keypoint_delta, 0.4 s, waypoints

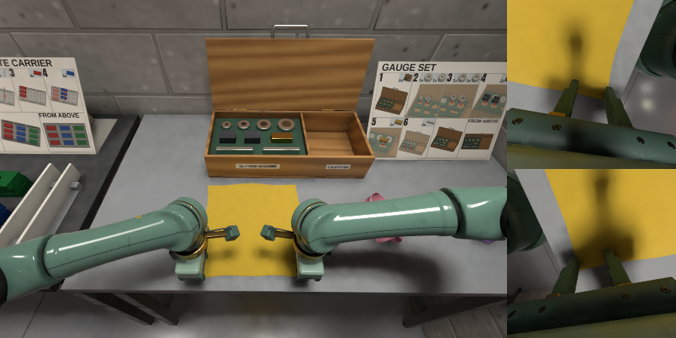R 110 589 195, -1 100 0, 3 0 100, 40. L -123 589 194, 1 100 -1, 0 -1 -100, 40. Base. Head 0 50. Camera 603, 0 77 64, 100 0 0

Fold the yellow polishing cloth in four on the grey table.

R500503500500499506500499496 L500502501500500503500500494 B500500500
